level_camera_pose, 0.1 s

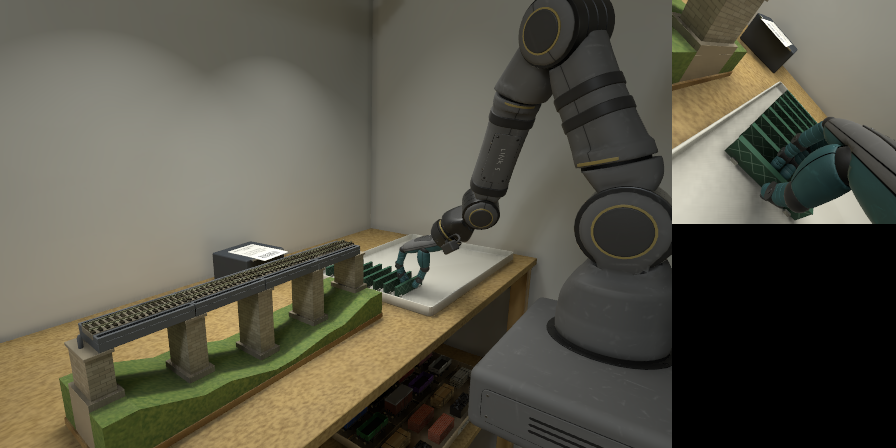R 152 312 814, -12 99 10, -75 -16 64, 15, tips 13 25 105, 18 52 105, 3 53 105. Base. Camera 1181, 0 23 97, 100 1 0
R538578454488599510425484564015t500500500i500500500m500500500 B500500500

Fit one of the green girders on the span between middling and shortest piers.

R538578454488599510425484564012t500503499i500499500
